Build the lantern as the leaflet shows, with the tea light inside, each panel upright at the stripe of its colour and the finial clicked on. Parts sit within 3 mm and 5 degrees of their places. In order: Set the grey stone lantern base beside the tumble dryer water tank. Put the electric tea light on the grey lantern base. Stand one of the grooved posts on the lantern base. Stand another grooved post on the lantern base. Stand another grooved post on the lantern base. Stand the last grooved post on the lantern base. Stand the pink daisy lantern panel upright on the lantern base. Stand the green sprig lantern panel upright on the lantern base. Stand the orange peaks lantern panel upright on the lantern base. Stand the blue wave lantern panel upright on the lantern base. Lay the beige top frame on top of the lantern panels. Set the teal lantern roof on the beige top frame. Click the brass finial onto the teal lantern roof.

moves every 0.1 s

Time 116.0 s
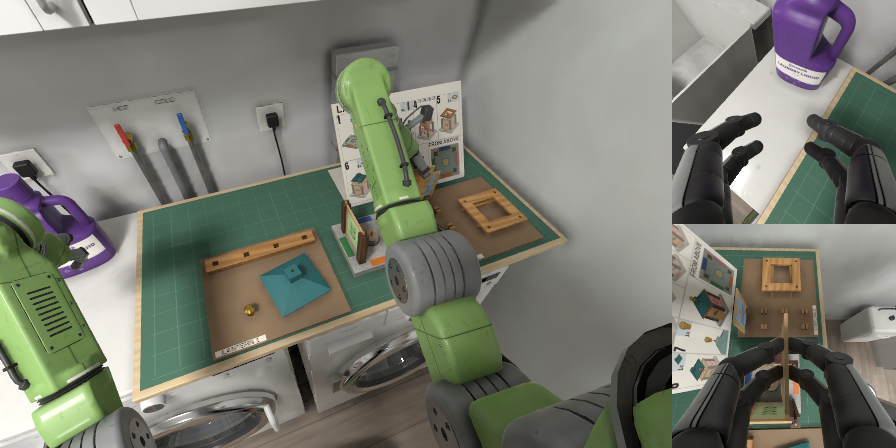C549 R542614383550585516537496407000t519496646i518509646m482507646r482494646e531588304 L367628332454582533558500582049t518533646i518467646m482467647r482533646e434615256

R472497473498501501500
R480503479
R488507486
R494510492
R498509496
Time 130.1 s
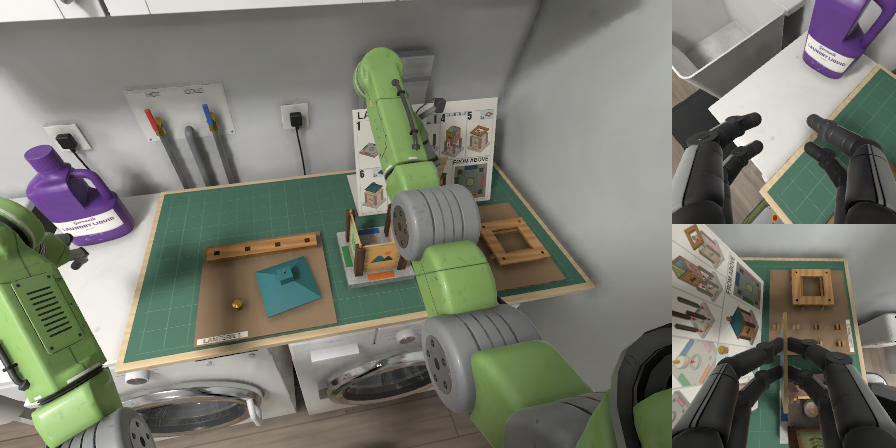C549 R551617399553585507518496402000t519495645i518508646m482506646r482493646e534582321 L367628332454582533558500582049t518533646i518467646m482467647r482533646e434615256

R452485480
R452490480498501502500e477490494
R454492481
R463497485
R473502488499500501500
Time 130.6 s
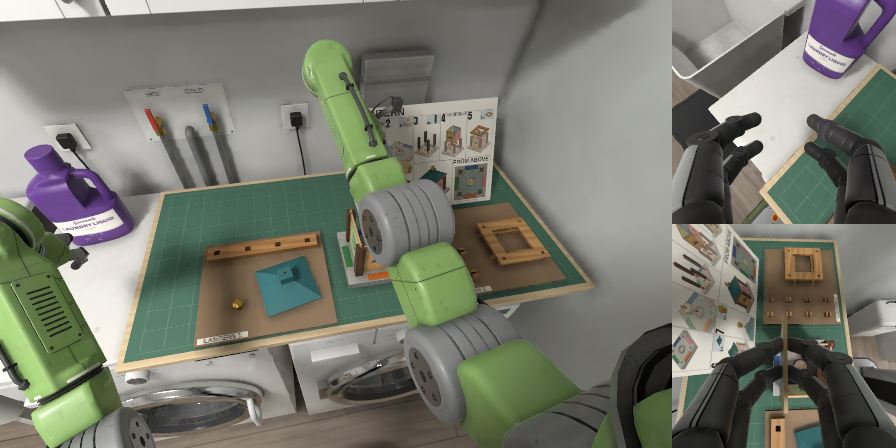C549 R528614390551586505518495402000t519495645i518508646m482506646r482493646e524577316 L367628332454582533558500582049t518533646i518467646m482467647r482533646e434615256

R485506492
R493509495
R499508498
R501505499
R501503499
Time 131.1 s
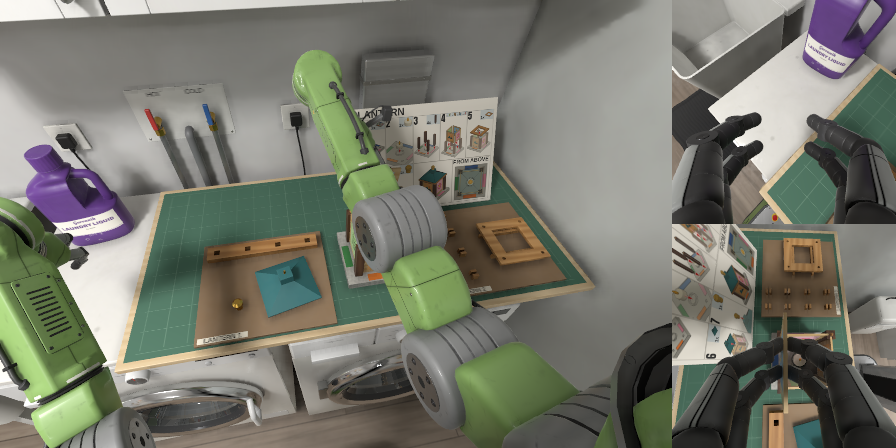C549 R525617389551586505518494402000t519495645i518508646m482506646r482493646e521579315 L367628332454582533558500581049t518533646i518467646m482467647r482533646e434615256

R501503498
hold
R501501498
hold
hold
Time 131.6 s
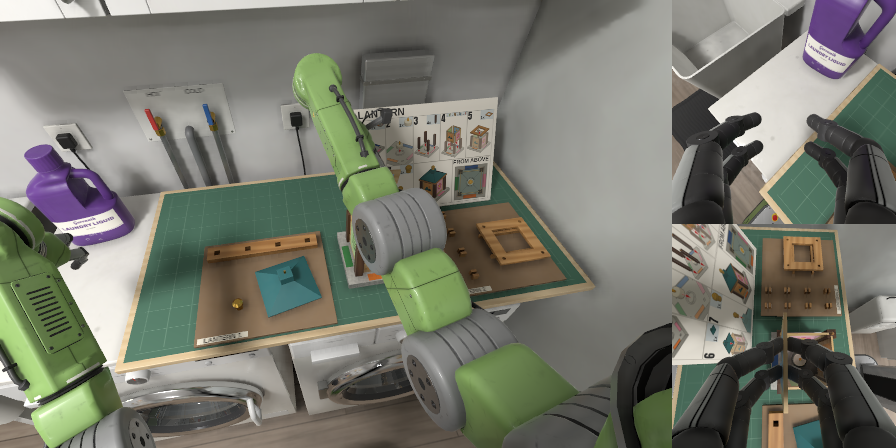C549 R525619389551586504518494402000t519495645i518508646m482506646r482493646e521580315 L367628332454582533558500581049t518533646i518467646m482467647r482533646e434615256

hold
hold
hold
R502499499
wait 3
R502500498
R502502499499499500500
R502504499498498500500
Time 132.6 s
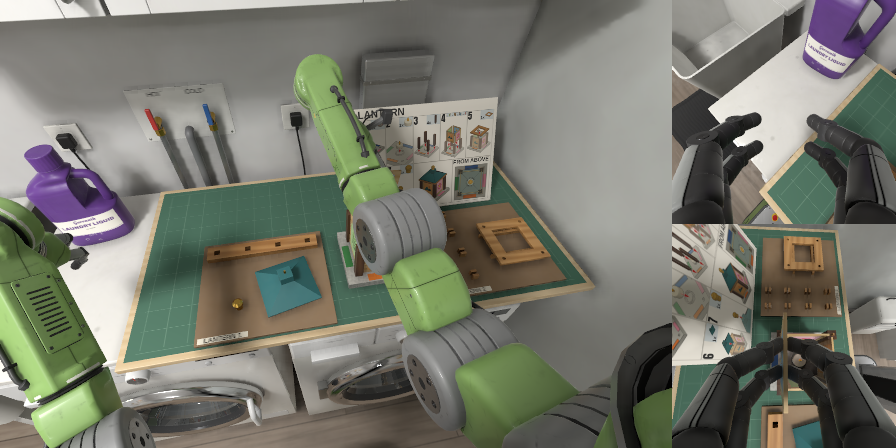C549 R525619389551586504519493402000t519495645i518508646m482506646r482493646e522580316 L367628332454582533558500581049t518533646i518467646m482467647r482533646e434615256

R502504499
R502504499
R501504498
R502503498
R503503499
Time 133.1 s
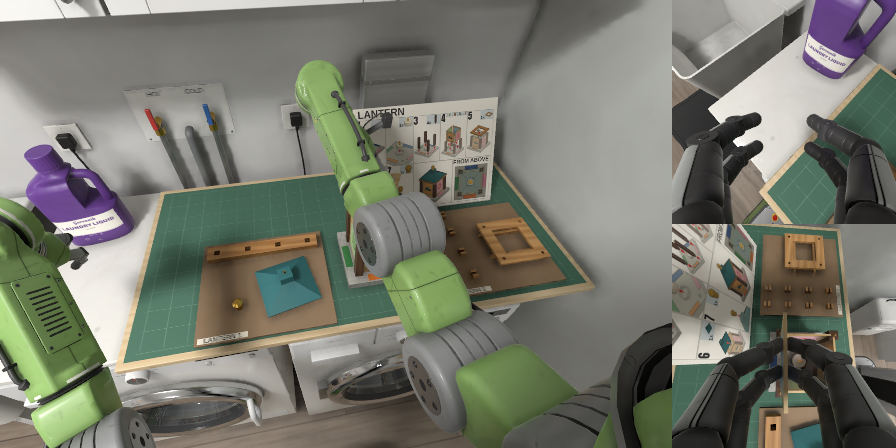C549 R526622389551586504520493402000t519495645i518508646m482506646r482493646e522582316 L367628332454582533558500581049t518533646i518467646m482467647r482533646e434615256

R503503499
R502503499
R501503499
R501503498
R501502498
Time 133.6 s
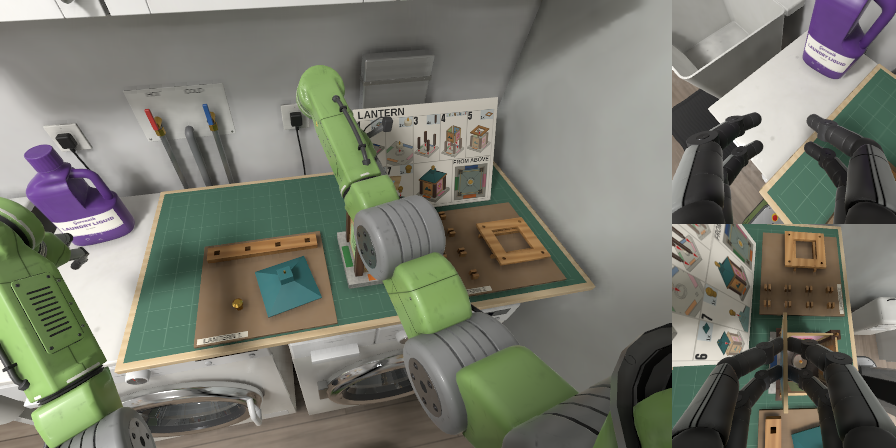C549 R526624389551586504520493402000t519495645i518508646m482506646r482493646e522584316 L367628332454582533558500581049t518533646i518467646m482467647r482533646e434615256

hold
hold
hold
R499503498501500498500
R498507498501500497500
R496512498501500495500
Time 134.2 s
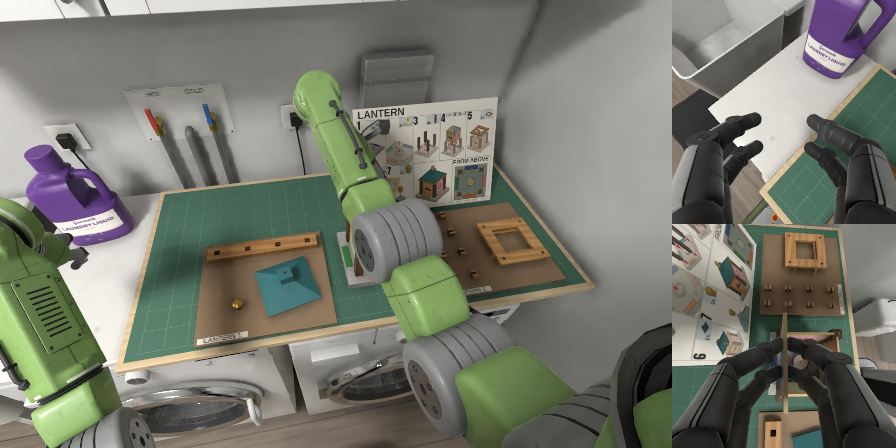C549 R525625389553585504520493402000t519495645i518508646m482506646r482493646e521585315 L367628332454582533558500581049t518533646i518467646m482467647r482533646e434615256

R495517498501500495500
R497526498501500496500
R500532498
R501533498
R501532499
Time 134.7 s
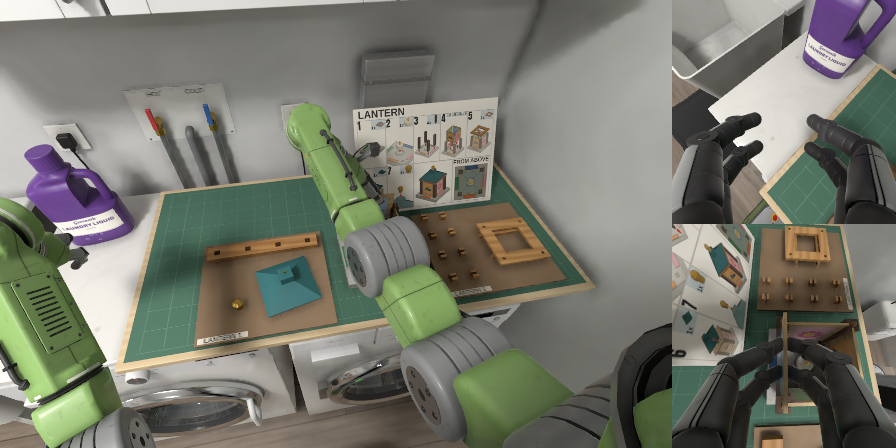C549 R524640389558582505519493402000t519495645i518508646m482506646r482493646e519594315 L367628332454582533558500581049t518533646i518467646m482467647r482533646e434615256

R501526499
R501519498
R501511498
R501506498
hold
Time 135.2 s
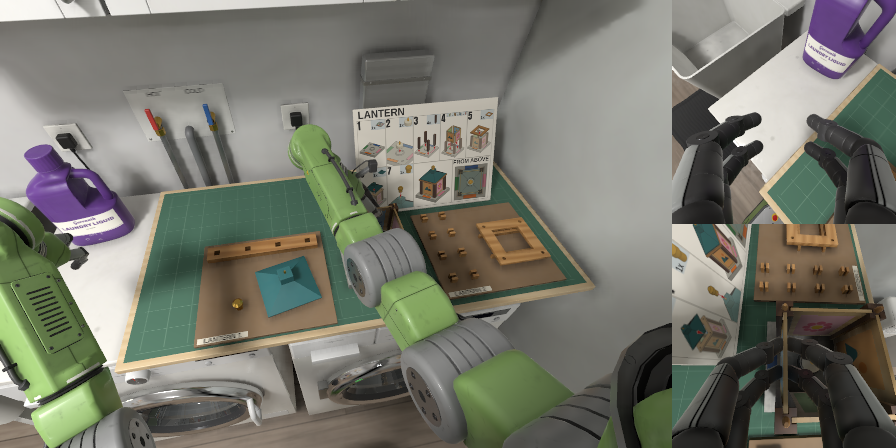C549 R524649389557582505519493402000t519495645i518508646m482506646r482493646e519600314 L367628332454582533558500581049t518533646i518467646m482467647r482533646e434615256

hold
R501499499
hold
Rt499517490i500471482m500470482r500530482
Rt500506497i500489495m500489495r500511495
R501498499t500499500i500501500m500501500r500499500
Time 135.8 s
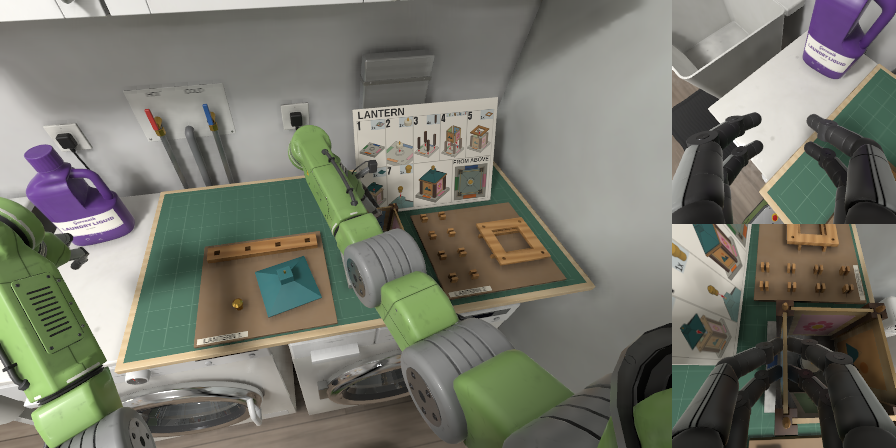C549 R524649389557582505519493402000t519494645i518508646m482506646r482492647e519600315 L367628332454582533558500581049t518533646i518467646m482467647r482533646e434615256

hold
R502497498t500499500i500502500m500501500r500499500
R502492498t500498500i500502500m500501500r500499500
R502486498t500494500i500505500m500507500r500494500
R504479498t500488500i500511500m500514499r500488499
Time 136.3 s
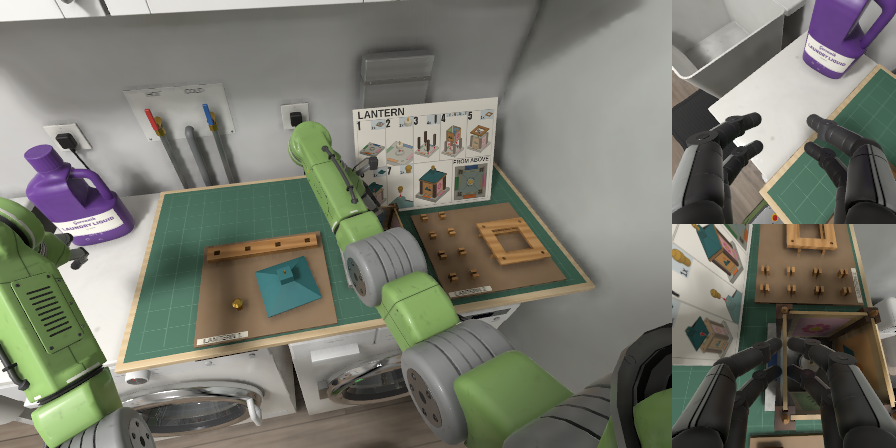C549 R524646389557582505519493402006t519490646i518512646m482510647r482489647e519599314 L367628332454582533558500581049t518533646i518467646m482467647r482533646e434615256

R508475498t500484500i500515500m500517499r500484499
R516476498t500482501i500518500m500518500r500483500
R526480498t500482500i500519500m500518500r500482500
R538486498500501500500t500482500i500519500m500518500r500482500
R547492497501501500500t500482500i500519500m500519500r500481500
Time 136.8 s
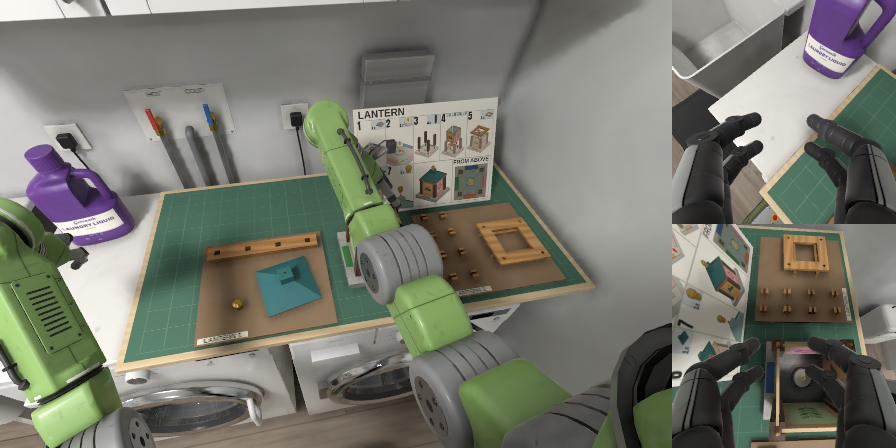C549 R535635388557582506519493402058t519463646i518537647m482536646r482464647e525596313 L367628332454582533558500581049t518533646i518467646m482467647r482533646e434615256

R551498496501501500500t500482500i500519500m500519500r500481500
R552503496501501500500t500482500i500519500m500519500r500481500
R552506497501501500500t500483500i500518500m500518500r500482500
R552508497501501500500t500482500i500518500m500518500r500482500
R551509497t500485500i500514500m500515500r500485500
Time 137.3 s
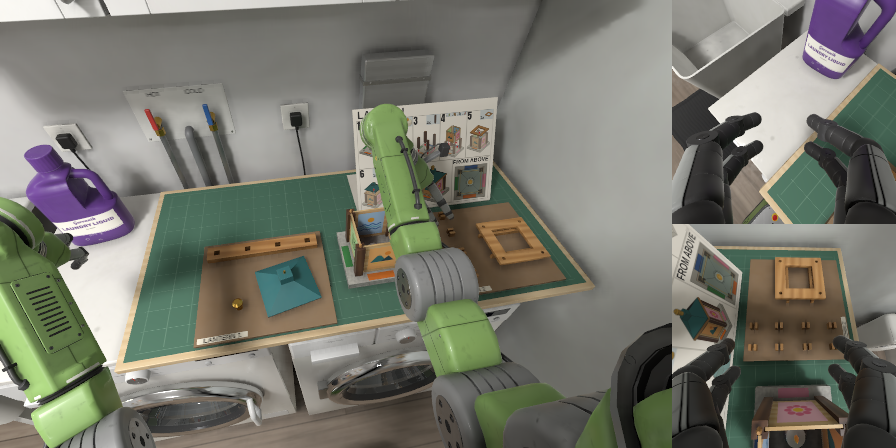C549 R562637387556582506518496402116t519434647i518566647m482565647r482435647e538603309 L367628332454582533558500581049t518533646i518467646m482467647r482533646e434615256

R550511496501501500500t500493500i500508499r500491499
R550512496t500497500
R550512496502500500500
R550512497502500500500
R550512497502501500500
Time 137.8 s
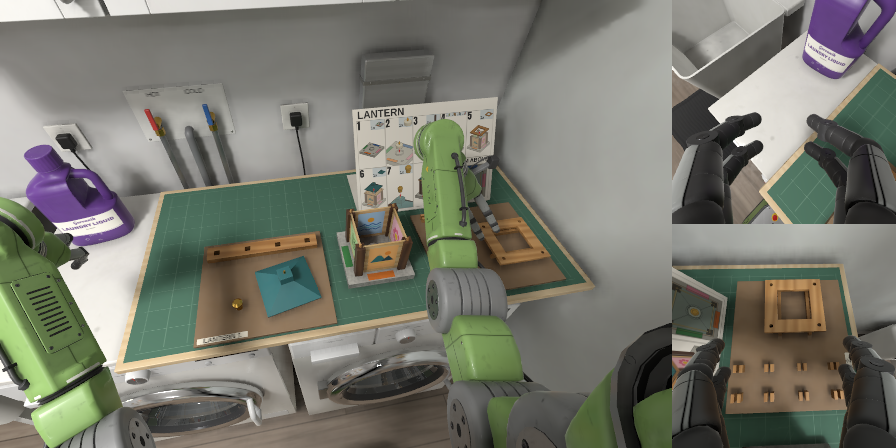C549 R589644386556583507517497401126t519425647i518574646m482574647r482426646e550610306 L367628332454582533558500581049t518533646i518467646m482467647r482533646e434615256

R550511497
R549512496
R548513497502500500500
R546513497
R538514497
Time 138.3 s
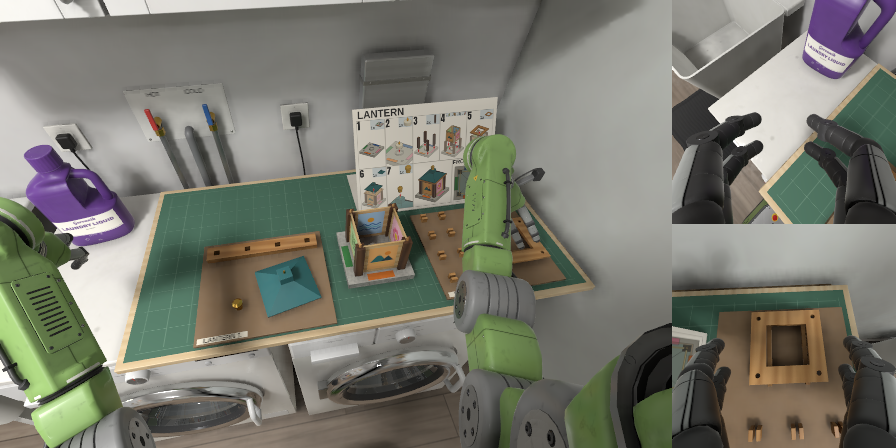C549 R615651385555583508515499401126t519426647i518574646m482574647r482426646e562613306 L367628332454582533558500581049t518533646i518467646m482467647r482533646e434615256

R527514498501500500500
R516512499
R508510499
R502507499
R500504498
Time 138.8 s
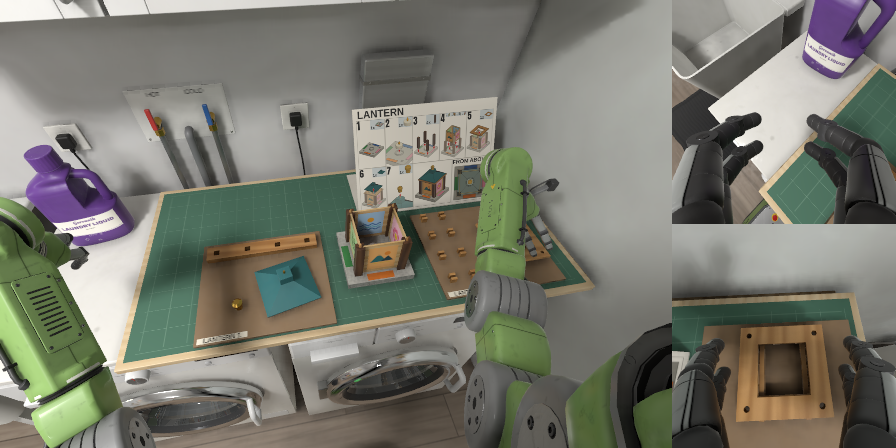C549 R623658385555583508515500401126t519426647i518574646m482574647r482426646e565614306 L367628332454582533558500581049t518533646i518467646m482467647r482533646e434615256

hold
R500500499
hold
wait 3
R499499499
R498499499
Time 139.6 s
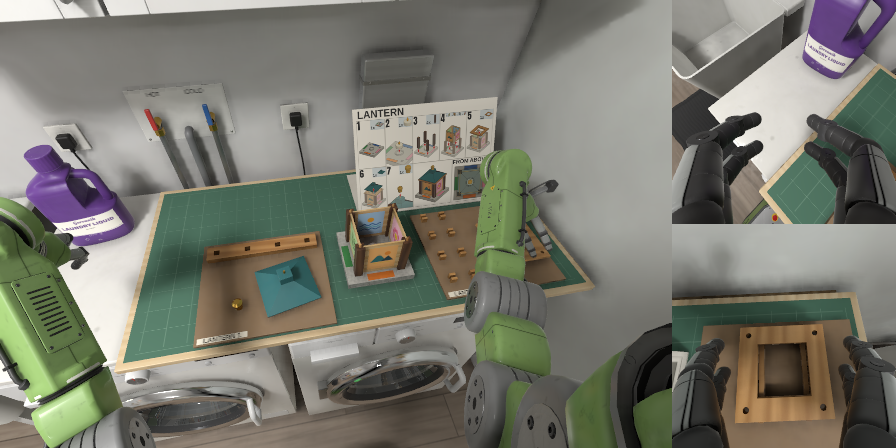C549 R623658385555583509515500401126t519426647i518574646m482574647r482426646e565615306 L367628332454582533558500581049t518533646i518467646m482467647r482533646e434615256

hold
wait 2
Rt500499499i500501500m500502499r500498500
Rt500492495i500509496m500509495r500491496
Rt500482488i500519489m500519489r500481489
Rt500477484i500524485m500524485r500476485
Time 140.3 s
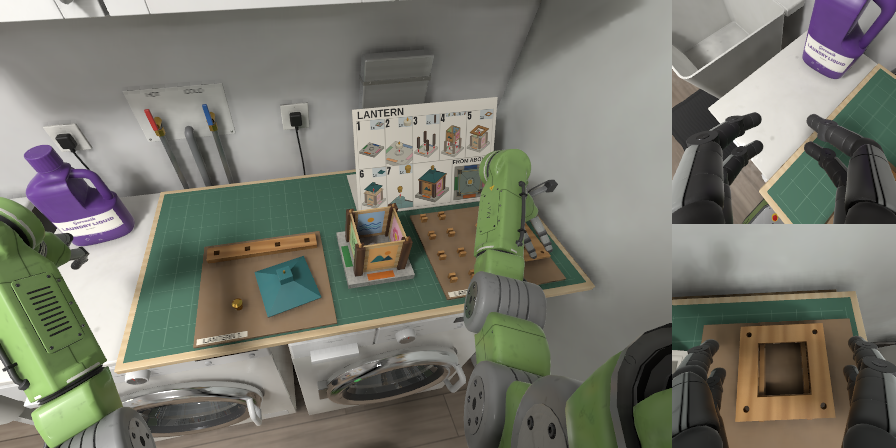C549 R623658385555583509515500401126t519417641i518582643m482582643r482418643e565615306 L367628332453582533558500581049t518533646i518467646m482467647r482533646e434615256

Rt500482486i500520486m500520486r500480486
hold
hold
hold
hold
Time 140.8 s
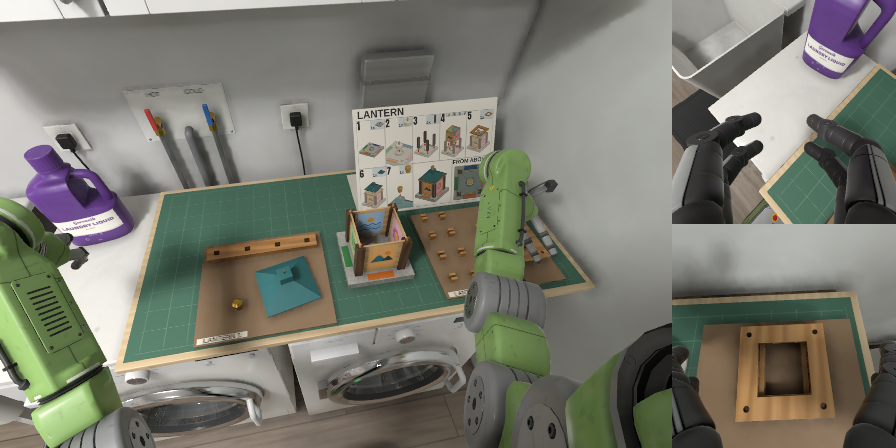C549 R623658385555583509516500401126t519399628i518602629m482602629r482398629e565615306 L367628332454582533558500581049t518533646i518467646m482467647r482533646e434615256

R500504499t500505504i500494504m500494504r500506504
R501510500500499500500t500511509i500488508m500488508r500512508
R502517500500498500500t500511508i500488507m500487508r500512507
R502520500t500512509i500489507m500488508r500511507
R502518499t500505504i500491506m500491506r500509506
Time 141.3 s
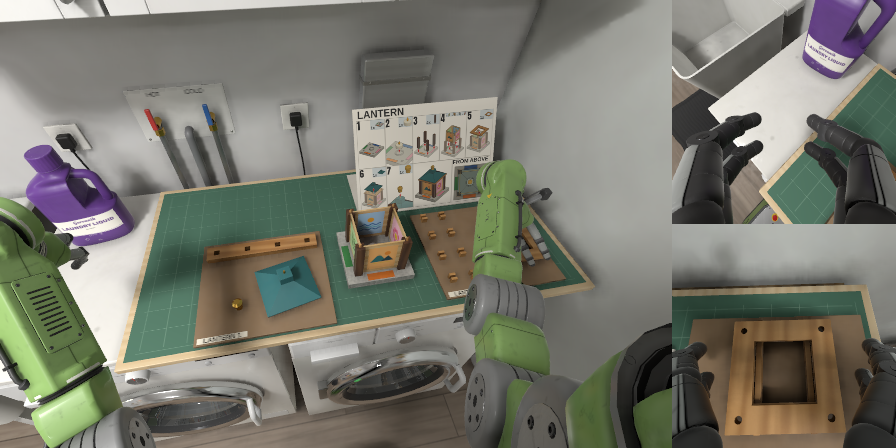C549 R624666385555583509517500401126t519413638i518588638m482588638r482412638e566616306 L367628332454582533558500581049t518533646i518467646m482467647r482533646e434615256

R501512499t500503503i500494504r500506504
R501506499t500501500i500496502m500496502
R500503499t500507504i500489505m500489505r500511505
Rt500501500i500498501m500498501r500502501
Rt500504502i500493503m500493503r500507503
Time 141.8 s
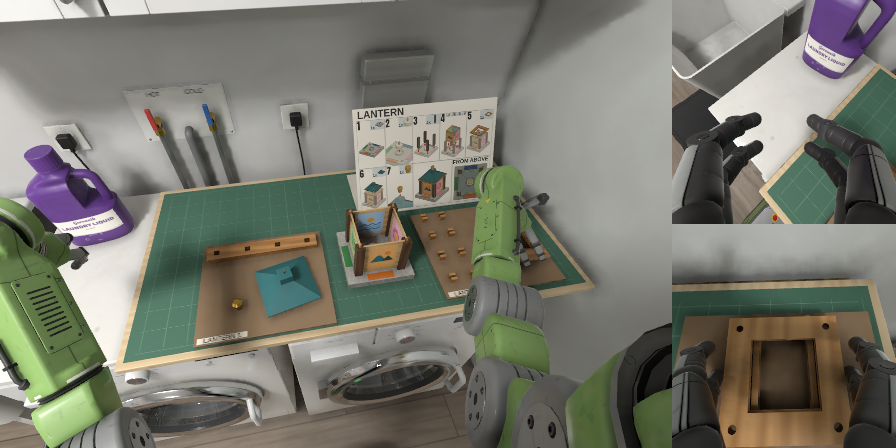C549 R624669385555583510517500401126t519417641i518579643m482579643r482421643e566617306 L367628332454582533558500581049t518533646i518467646m482467647r482533646e434615256

Rt500499500i500505498m500505498r500495498
Rr500496498
Rt500501501i500502500m500504498
R500499499t500507504i500493504
Rt500512505i500488505
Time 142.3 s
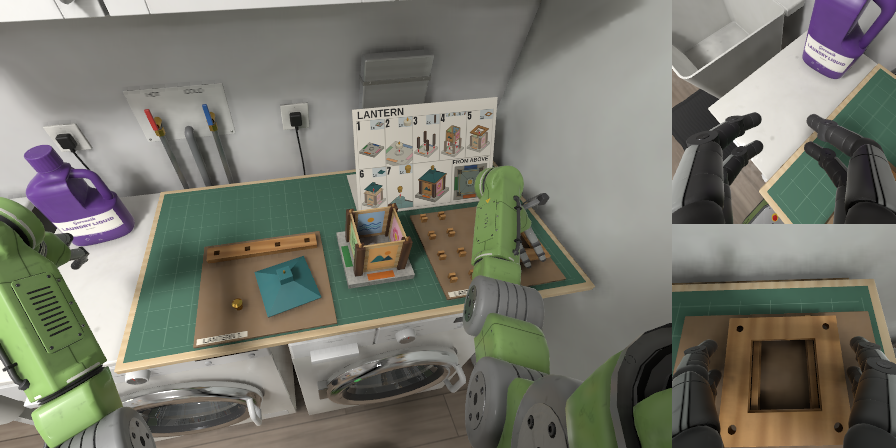C549 R624669385555583510517500402126t519422644i518578644m482582642r482417641e566617306 L367628332454582533558500581049t518533646i518467646m482467647r482533646e434615256

Rt500507503m500489505r500511505
Rt500498499i500500501m500499501r500502501
Rt500500501i500498500m500495503r500505503
Rt500499500i500498500m500503498r500496498
Rt500502501r500497499
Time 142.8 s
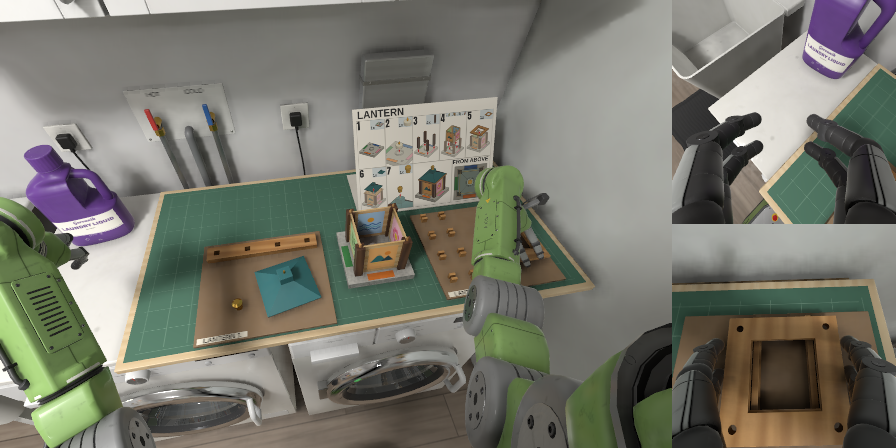C549 R624669385555583510517500402126t519426646i518571647m482579643r482420643e566617306 L367628332454582533558500581049t518533646i518467646m482467647r482533646e434615256

Rt500503501
Rt500506502i500489503m500492504r500509504
Rt500518505i500471505m500473509r500528509
Rt500501500i500502500m500500501r500504503
Rt500502500i500497500m500494502r500509503
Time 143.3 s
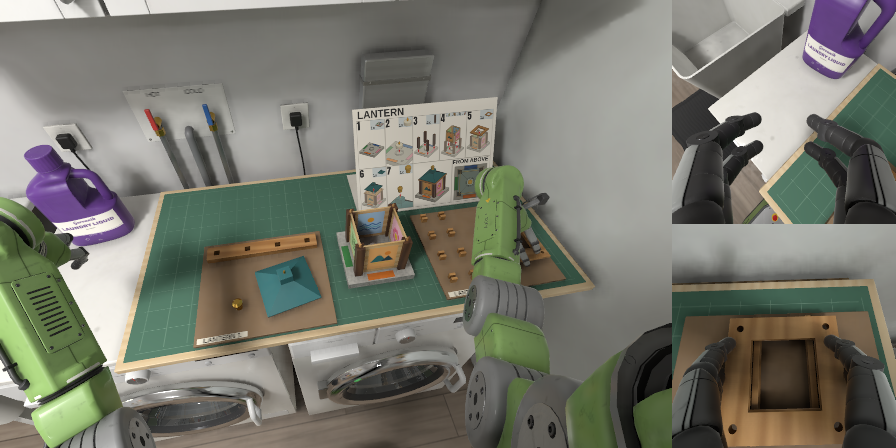C549 R624669385555583510517500401107t519435649i518559650m482577644r482422645e566617306 L367628332454582533558500581049t518533646i518467646m482467647r482533646e434615256

Rt500509502i500486501m500478506r500525507
Rt500521503i500468500m500466507r500536507
Rt500515502i500476500m500469507r500532507
Rt500484495i500527495m500494502r500506501
Ri500536496m500493502r500506502
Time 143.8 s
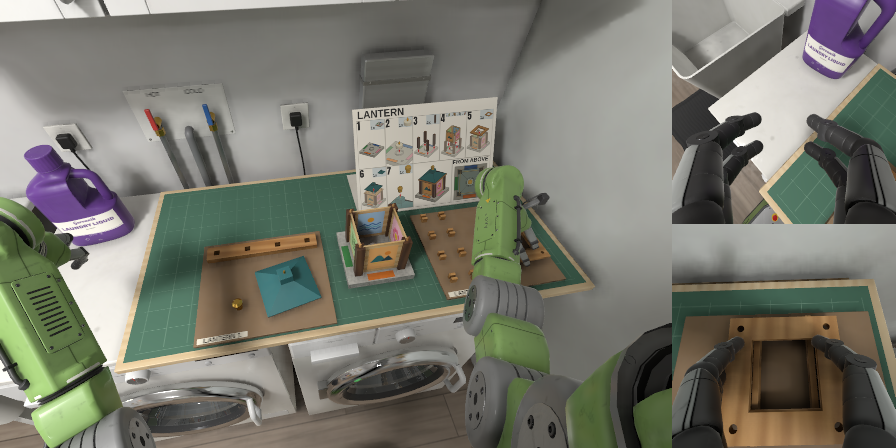C549 R624669385555583510517500401094t519440649i518550651m482577644r482424644e566617306 L367628332454582533558500581049t518533646i518467646m482467647r482533646e434615256

Rm500492503r500508503
Rm500490504r500510504
Rm500489504r500511504
R500498499m500487504r500513504
R500493499m500486505r500514505
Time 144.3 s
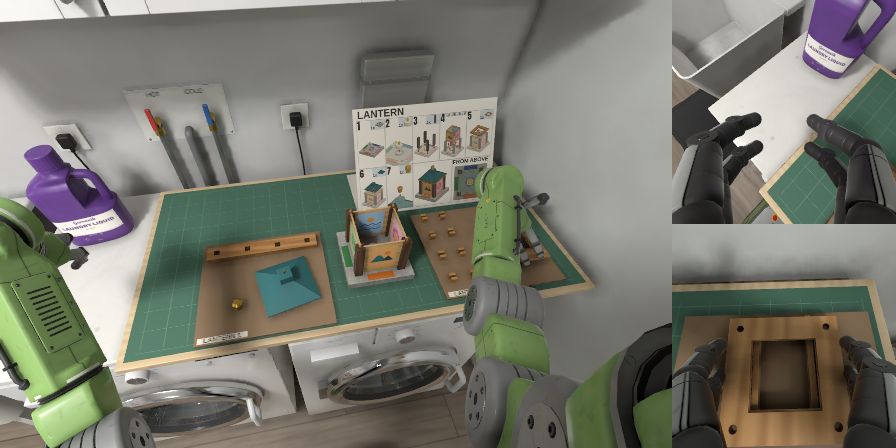C549 R624669385555583509517500401125t519429646i518570647m482576644r482424644e566617306 L367628332454582533558500581049t518533646i518467646m482467647r482533646e434615256

R499486499m500485505r500515505
R496477499501498499500m500484505r500516505
R490471498500495499500m500483505r500517505
R481468496500490500500m500482505r500518505
R473469496500486500500m500481506r500519506
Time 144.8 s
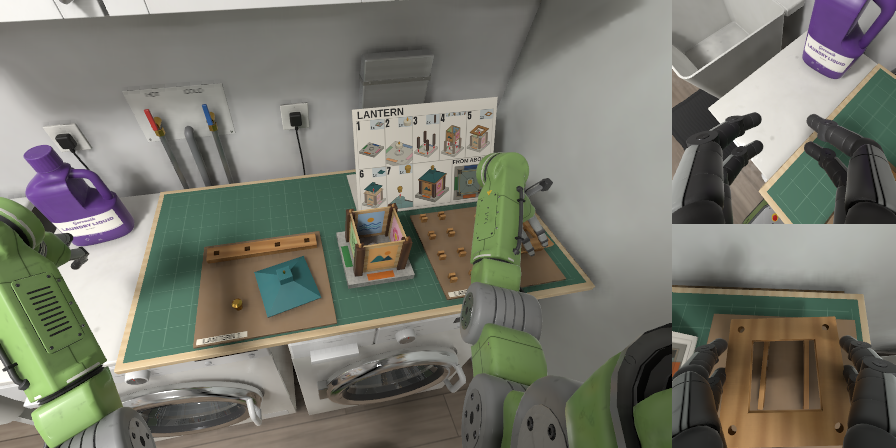C549 R618656385554582516528501404125t519429646i518570646m482576644r482424644e563617302 L367628332453582533558500582049t518533646i518467646m482467647r482533646e434615256

R468473496500483500500m500480506r500520506
R466476496500482500500m500479506r500521506
R464479496499481500500m500477506r500523506
R464482496499482500500m500476506r500524506
R463484496500482501500m500475506r500525506
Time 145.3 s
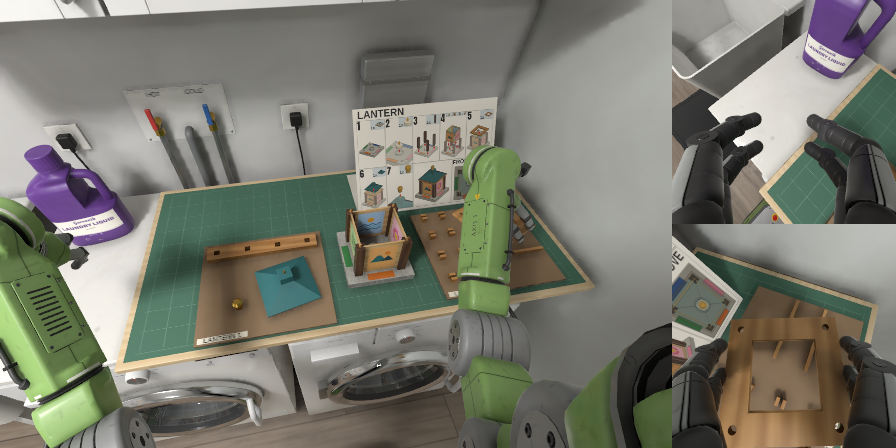C549 R600644384546582533558500418125t519429646i518570646m482576644r482424644e557620293 L367628332453582533558500582049t518533646i518467646m482467647r482533646e434615256

R462485496500481501500m500474507r500526507
R462486495500481500500m500473507r500527507
R461487495500481500500m500472507r500528507
R461488496499481500500m500471507r500529507
R461489497499481500500m500470507r500530507
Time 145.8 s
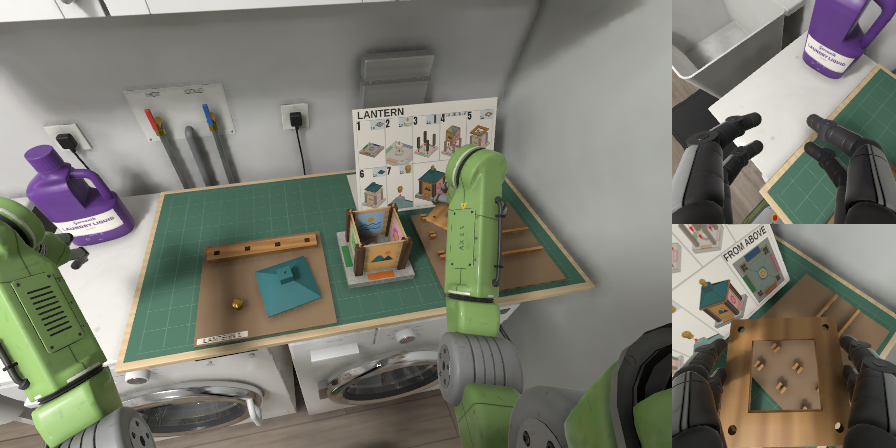C549 R579637382532582547582500443125t519429646i518570646m482576645r482424645e552621285 L367628332454582533558500582049t518533646i518467646m482467647r482533646e434615257

R461490496500482501500m500469507r500531507
R462490496500482501500m500468507r500532507
R461490496500481500500m500467507r500533507
R462490496500481500500m500466507r500534507
R462490496500481501500m500465507r500535507
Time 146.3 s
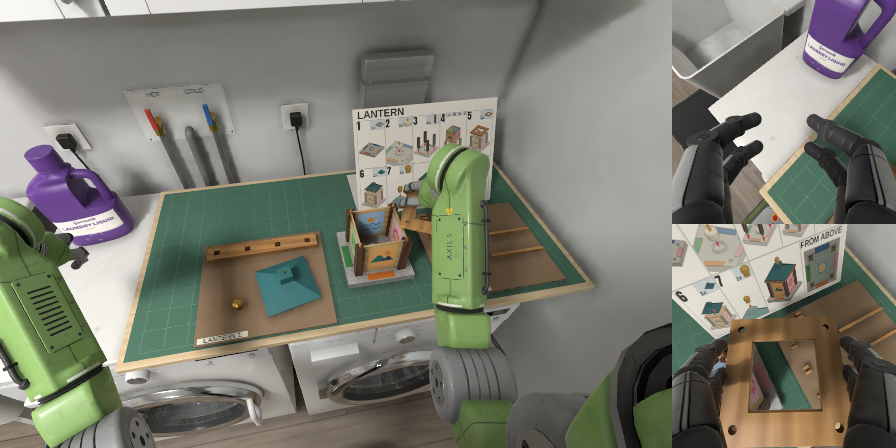C549 R557632381515582555597499475125t519429646i518570646m482576645r482425645e548621281 L367628332454582533558500582049t518533646i518467646m482467647r482533646e434615257

R462490496500481501500m500464507r500536507
R461493496500481501500m500463507r500537507
R461494497500482501500m500462507r500538507
R461496497500483500500m500461507r500539507
R462499496500484500500m500460507
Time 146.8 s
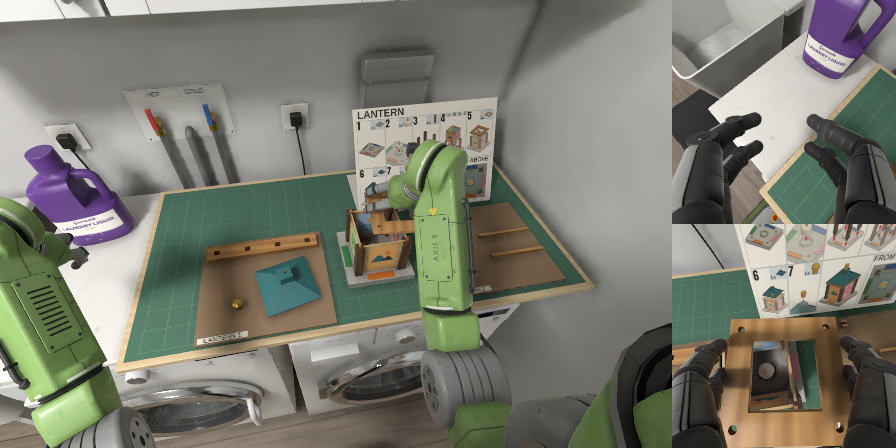C549 R536630380496582557600499508125t519429646i518570646m482576645r482425645e545620280 L367628332454582533558500582049t518533646i518467646m482467647r482533646e434615257

R468505496500488501500m500459507r500540506
R476510497500493501500m500458507r500541506
R486512498500497501500m500457507r500542506
R494512499m500456507r500543506
R499509499m500455507r500544506
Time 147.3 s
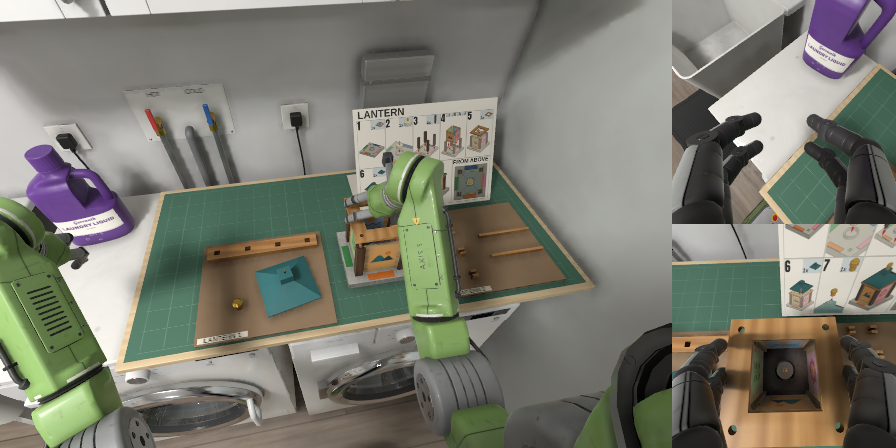C549 R526635379490582556599500517125t519429646i518570646m482575645r482425645e543622278 L367628332454582533558500581049t518533646i518467646m482467647r482533646e434615257

R501505499500500500500m500454506r500545506
R501502498m500453506r500546506
R501501498r500547506
R500500499m500452506
Rr500548506
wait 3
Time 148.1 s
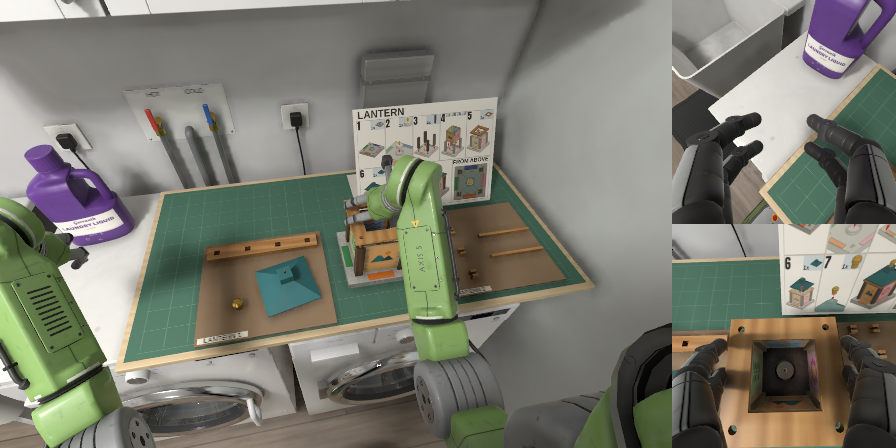C549 R526636379490582556599500517125t519429646i518570646m482575645r482425645e543623278 L367628332454582533558500581049t518533646i518467646m482467647r482533646e434615257

hold
R502500499
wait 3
R501500498
R501501497501500500500
R501503497502500500500
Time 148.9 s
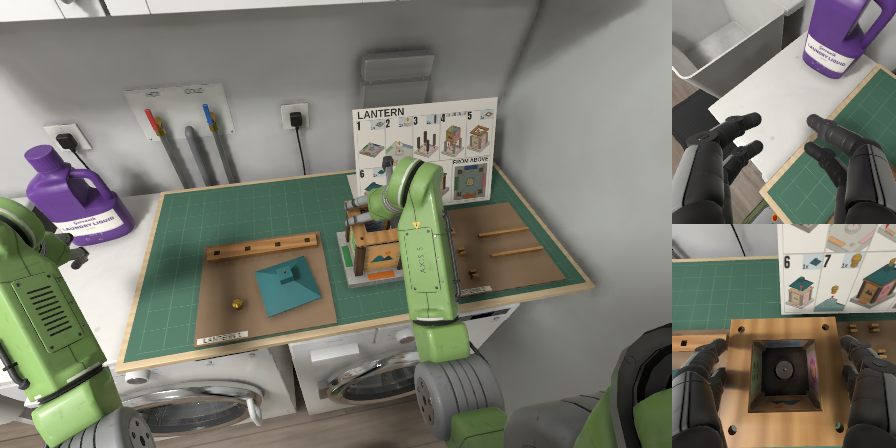C549 R526637379490582556599500517125t519429646i518570646m482575645r482425645e543624277 L367628332454582533558500581049t518533646i518467646m482467647r482533646e434615257

R501504498503500500500
R501504498
R501504499
R500504499
R500504499
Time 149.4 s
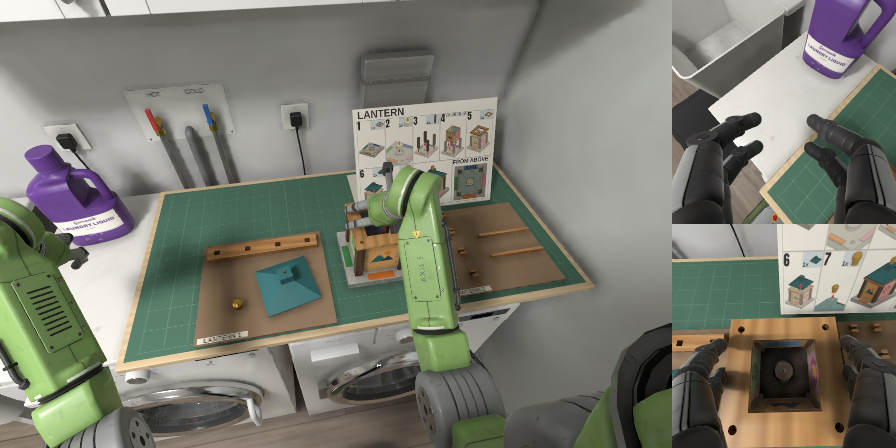C549 R527640379490581558599500517125t519429646i518570646m482575645r482425645e544626275 L367628332454582533558500581049t518533646i518467646m482467647r482533646e434615257

R500504499
R501504499
hold
R501501499
hold
hold
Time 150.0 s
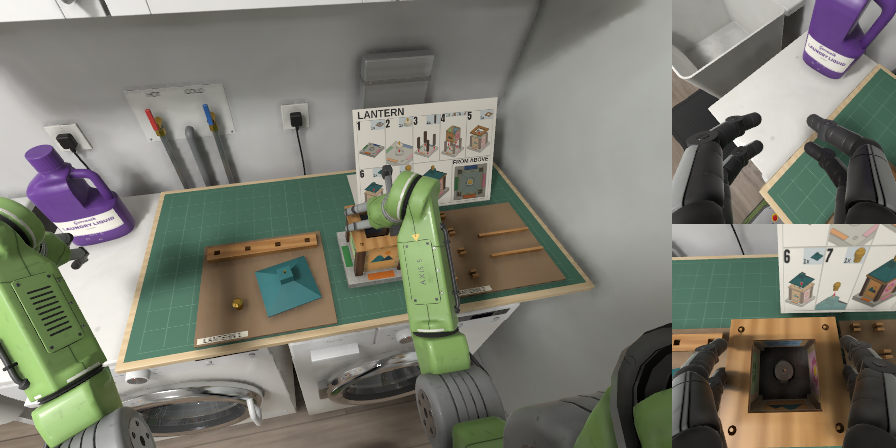C549 R527641379490581558599500517125t519429646i518570646m482575645r482425645e544626275 L367628332454582533558500581049t518533646i518467646m482467647r482533646e434615257

Rt500497500i500503500m500454508r500545508
Rt500492498i500509497m500461508r500538508
Rt500487494i500513494m500469507r500531507
Rt500484490i500516490m500478504r500522504
Rt500484490i500515490m500485502r500515502
Rt500491493m500489501r500511501
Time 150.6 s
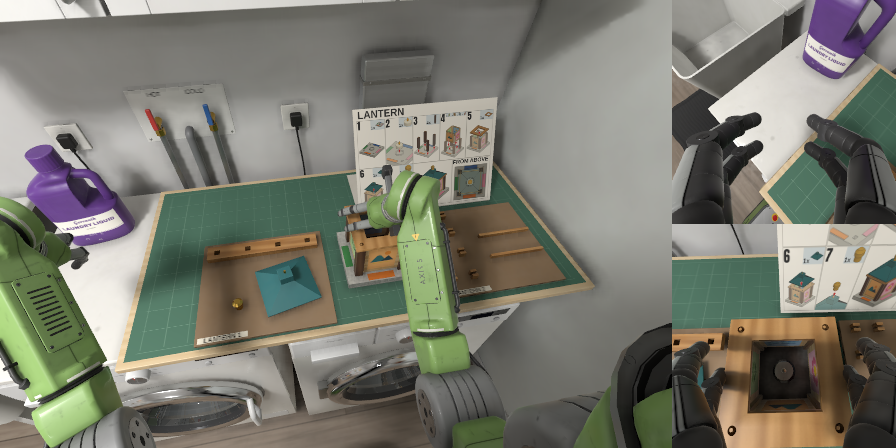C549 R527642379490581558599500517126t519411637i518587638m482576644r482424644e544626275 L367628332454582533558500581049t518533646i518467646m482467647r482533646e434615257

Rm500493501r500508501
Rm500496500r500504500
Rm500499500r500501500
Rm500503499r500497499
Rm500506498r500495498
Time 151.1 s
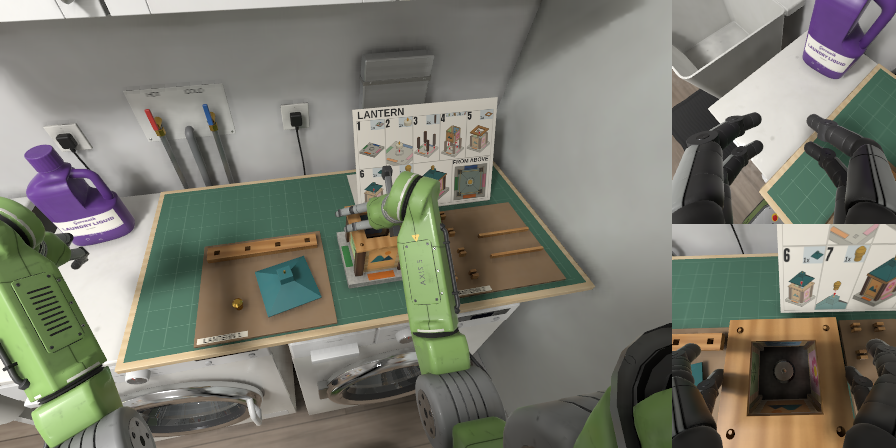C549 R527642379490581558599500517126t519407633i518592634m482577642r482422641e544627274 L367628332454582533558500581049t518533646i518467646m482467647r482533646e434615257

Rm500508497r500492497
Rm500512494r500488494
Rm500511494r500489494
Rr500492496
Rr500496498
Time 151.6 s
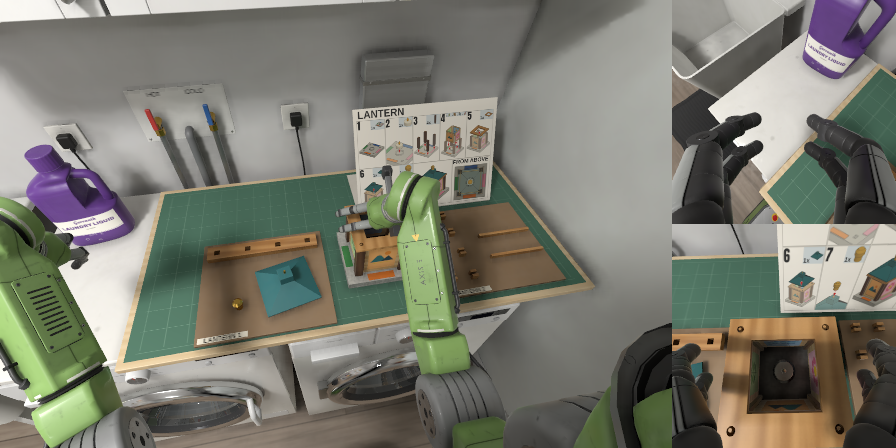C549 R527642379490581558599500517126t519407633i518592634m482591635r482409635e544627274 L367628332454582533558500581049t518533646i518467646m482467647r482533646e434615257

hold
hold
R500493499
R500486499
R500479498
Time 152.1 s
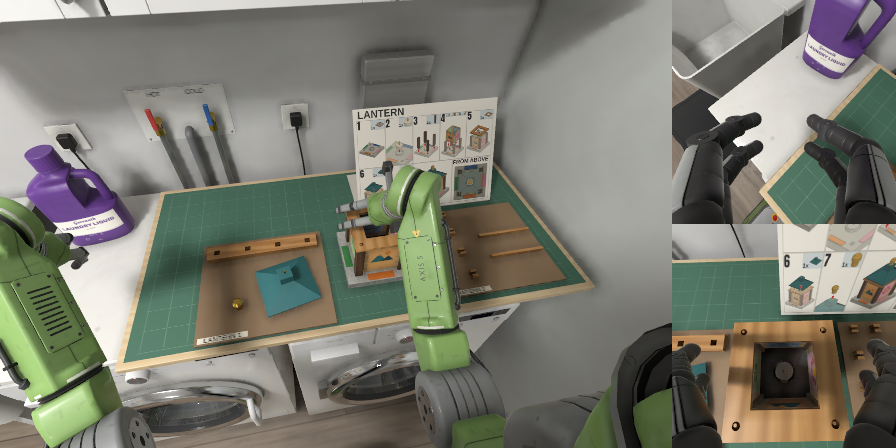C549 R526638379490581558599500517126t519407633i518592634m482592634r482407634e544626275 L367628332454582533558500581049t518533646i518467646m482467647r482533646e434615257

R501476498
R501478499
R501484500
R501490500
R500495499
